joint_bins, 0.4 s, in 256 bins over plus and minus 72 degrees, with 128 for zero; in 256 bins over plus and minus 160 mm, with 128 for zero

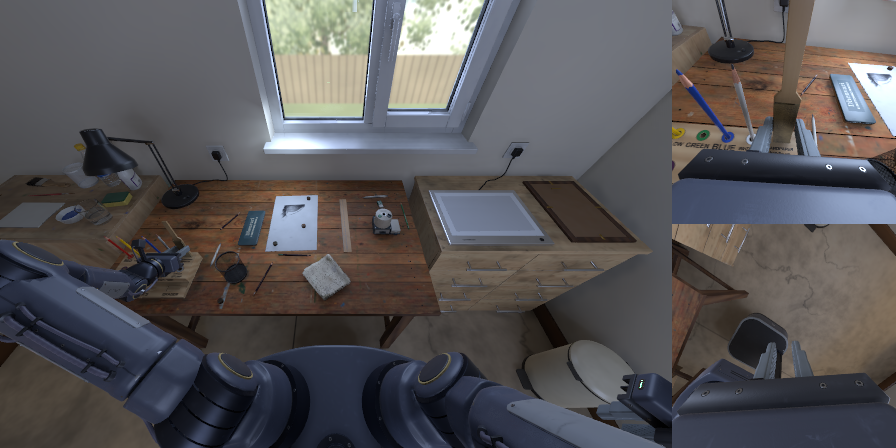R joints 49 -26 -32 120 -18 63 -26, 36 -471 282, 0 0 -100, -76 -65 0, 22. L joints 56 43 -1 92 100 40 -151, 499 563 99, 86 0 -51, 0 -100 0, 31. Torso joints 520. Base. Head 0 50. Camera 48 1 779, 64 0 -77, 0 -100 0

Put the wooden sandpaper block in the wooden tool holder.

128 128 128 128 128 128 128 51 134 136 130 127 136 139 115 1 128 128 128 128 128 128
